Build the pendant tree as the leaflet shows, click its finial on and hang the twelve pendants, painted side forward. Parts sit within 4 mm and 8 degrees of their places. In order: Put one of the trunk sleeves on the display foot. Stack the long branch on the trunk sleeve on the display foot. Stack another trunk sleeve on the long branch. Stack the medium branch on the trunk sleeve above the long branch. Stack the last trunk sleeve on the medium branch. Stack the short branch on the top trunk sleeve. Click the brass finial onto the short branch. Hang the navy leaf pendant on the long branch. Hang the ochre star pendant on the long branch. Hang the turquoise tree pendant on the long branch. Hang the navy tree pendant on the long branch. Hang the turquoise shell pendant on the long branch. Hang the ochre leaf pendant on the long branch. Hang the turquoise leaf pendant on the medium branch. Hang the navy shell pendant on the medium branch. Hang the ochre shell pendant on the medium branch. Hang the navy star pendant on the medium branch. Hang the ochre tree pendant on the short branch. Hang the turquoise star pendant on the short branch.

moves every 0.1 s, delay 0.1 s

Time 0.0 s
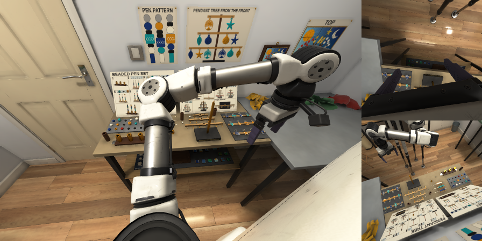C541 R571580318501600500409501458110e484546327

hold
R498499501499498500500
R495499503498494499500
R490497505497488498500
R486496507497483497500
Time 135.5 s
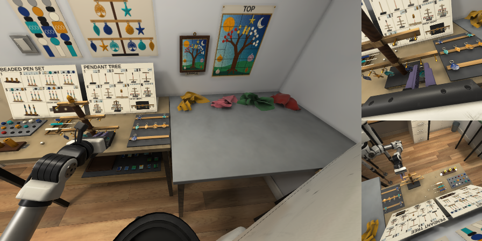C541 R415601344493543590600500507014e413608207

R499501513
R499501509
R499502505
hold
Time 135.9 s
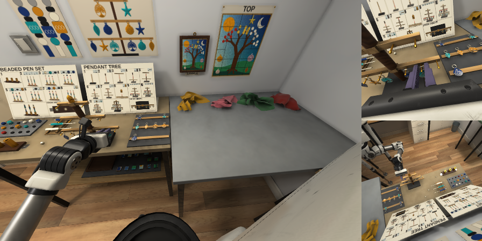C541 R415601349493543590600500507014e412608211

hold
hold
R500500500500500500510
hold
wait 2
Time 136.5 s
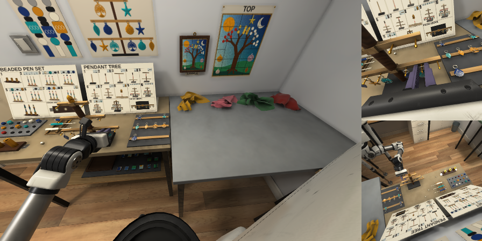C541 R415601349493543590600500507024e411608211

hold
hold
hold
hold
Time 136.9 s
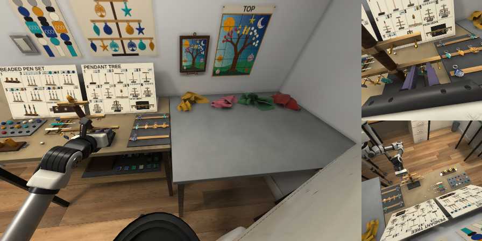C541 R415601349493543590600500507024e411608211

hold
hold
hold
hold
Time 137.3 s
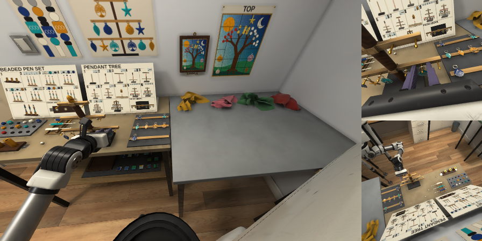C541 R415601349493543590600500507024e411608211

hold
R501500494
R502499488
R505496484496500500500
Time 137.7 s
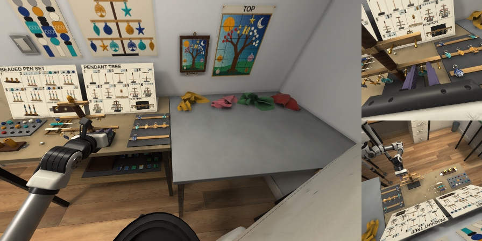C541 R415601347493543590600500507024e413608209

R509493485491500499500
R513490490486500499500
R516489496483500499500
R518489501481500498500
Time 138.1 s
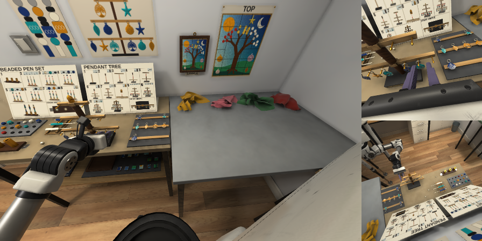C541 R418599342494552585600500508024e411599208

R518490504481500498500
R519492509481500498500
R521493513481500499500
R522496518481500499500
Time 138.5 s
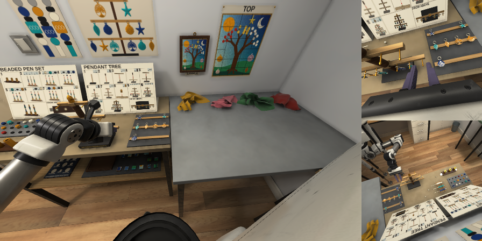C541 R427594345495576565600500508024e403573226

R522498522481500499500
R521502526481500498500
R521505528481500498500
R521508530481500499500
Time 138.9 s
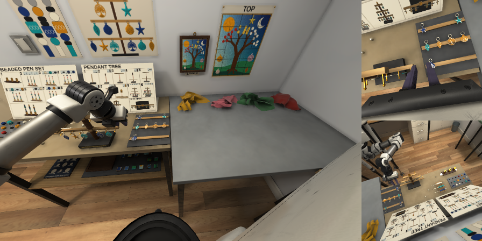C541 R436594354497591542600500508024e404559251

R520511530481500499500
R518514530481500499500
R516516529482500499500
R515518526482500499500
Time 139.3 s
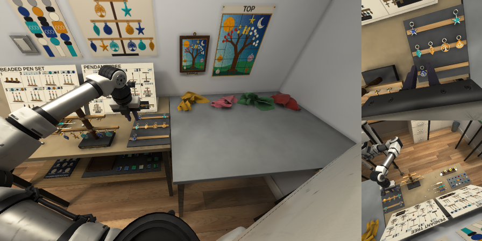C541 R444598365499598518600500507024e410554272

R514519523482500498500
R512519519481500498500
R510518515482500499500
R508516510484500499500
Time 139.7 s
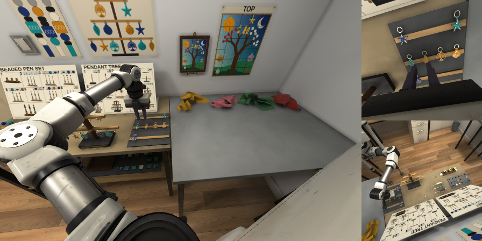C541 R450607375501599488600500507024e423558299

R506513507486500499500e523505528
R504509504490500500500e518499519
R503505503495500500500e512497512
R501502501498500500500
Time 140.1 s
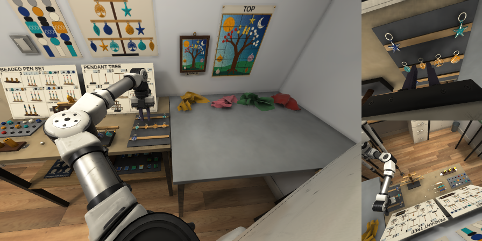C541 R453612378502595470600500507024e431559308

hold
hold
hold
hold
R500504500
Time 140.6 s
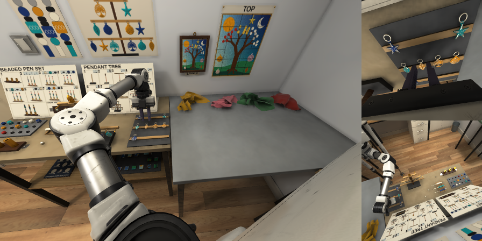C541 R453612378502595469600500507024e432559308

R499508499
R499514499500499500500
R498517499
R499515499
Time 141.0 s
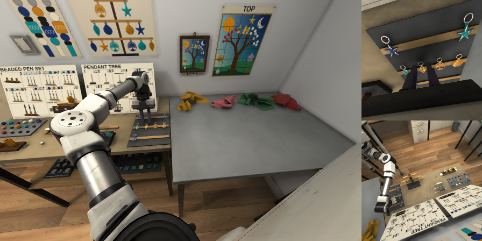C541 R453616378502595469600500508024e431560308

R499510499
hold
hold
R500501500500500500476
hold
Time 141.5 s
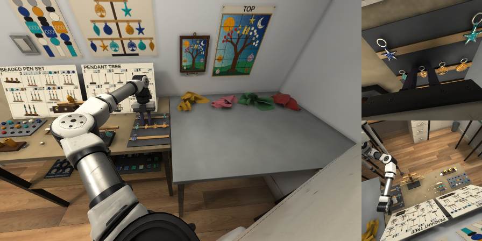C541 R452620378502595469600500508024e430562308

hold
hold
hold
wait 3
R499494500
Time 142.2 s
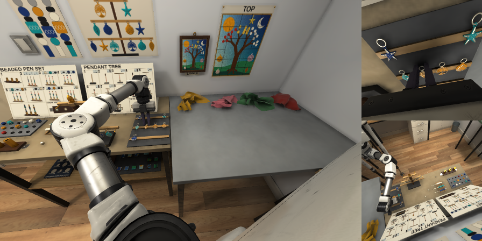C541 R453620378502595469600500508014e430562308

R499487499501500500500
R498481493506500500500
R495481487511500501500
R493483481515500501500
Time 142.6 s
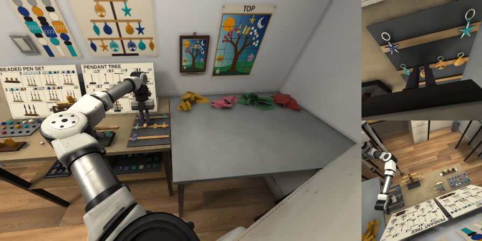C541 R452614376502597475600500508014e428559305

R492487478518500501500
R491489475519500501500
R491490473519500501500
R490491471518500501500
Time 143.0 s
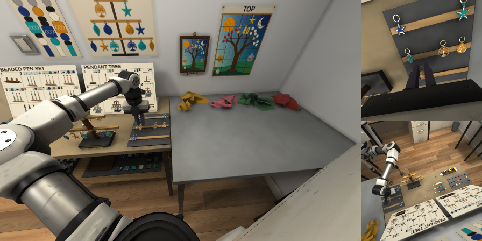C541 R448608365500600504600500508014e413552279

R489492469518500501500
R488494469519500501500
R488495471519500502500
R488496474518500502500
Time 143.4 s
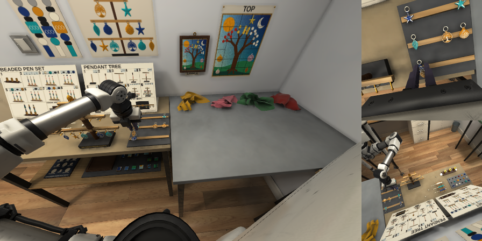C541 R442605353497595531600500508014e406552252

R487497477518500501500
R486498479519501501500
R486498481519501501500
R486498485519500502500
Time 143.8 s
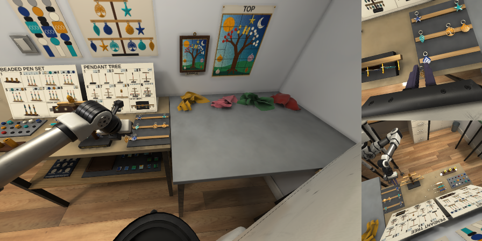C541 R437604344496583556600500507014e405561227

R486498489519500502500
R486498493519500501500
R487497497519500501500
R487496500518500502500
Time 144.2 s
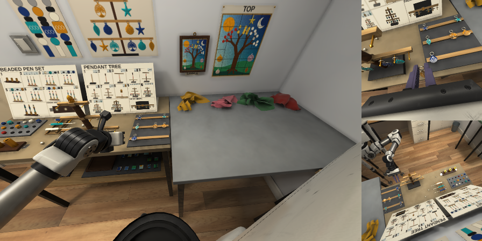C541 R431603340494565576600500508014e408577210

R488495502517500502500
R490495503515500501500
R492497503512500501500
R494498502508500501500
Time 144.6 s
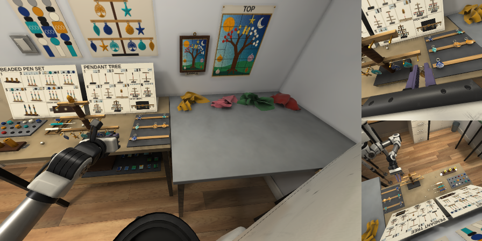C541 R426601341493547588600500507014e412591202

R496499501505500500500
R498500500503500500500
R499500500
hold
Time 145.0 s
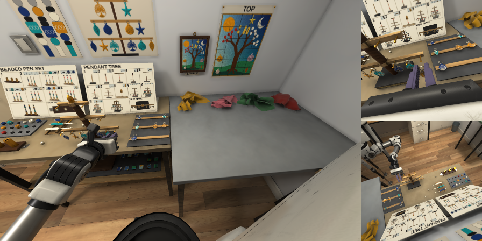C541 R425601341493542590600500507014e413595201

hold
hold
R500499503
R500499507
R500499511
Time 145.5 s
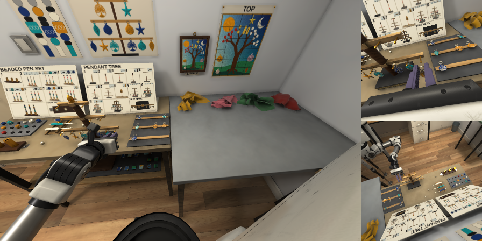C541 R425600343493542590600500507014e412595203

R499500513
R499500514
R499501513
R499501508
